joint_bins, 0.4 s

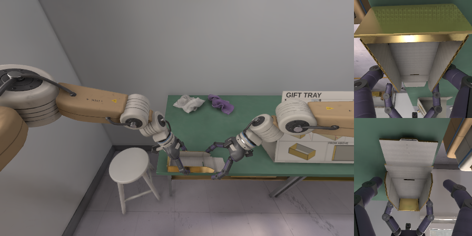R joints 110 42 -120 109 -35 18 -17, 395 -137 27, 0 57 -82, -100 0 0, 100, tips 0 -58 146, 0 58 146. L joints 109 7 -116 93 -34 14 3, 401 -38 21, 0 -50 -87, 100 0 0, 69, tips 0 45 146, 0 -40 146. Torso joints 384. Base. Camera 121 0 466, 79 1 -61, 1 -100 0

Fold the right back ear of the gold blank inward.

126 134 131 156 127 108 140 202 128 128 128 128 128 128 128 128 128 128 128 128 128 110 128 128 128 128 128 128 128 128 128 128
